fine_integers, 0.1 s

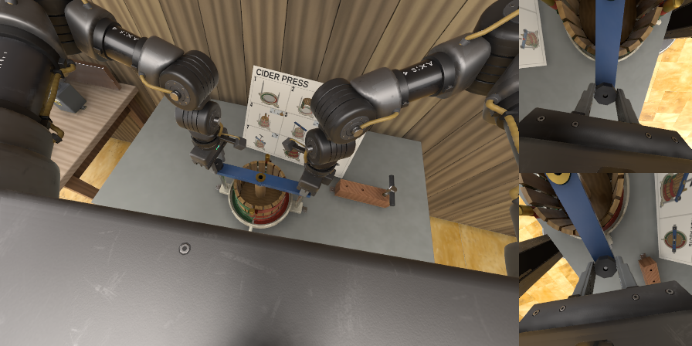R 361 -86 963, 0 0 -100, 96 -29 0, 36. L 388 187 963, 0 0 -100, -96 27 0, 36. Base. Camera 112 10 1494, 45 8 -89, 17 -99 0
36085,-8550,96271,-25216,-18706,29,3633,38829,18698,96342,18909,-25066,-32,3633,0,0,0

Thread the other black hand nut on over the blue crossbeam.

35904,-8571,96058,-29239,-11634,83,0,38951,18814,96231,11969,-29032,-38,2635,3,0,1
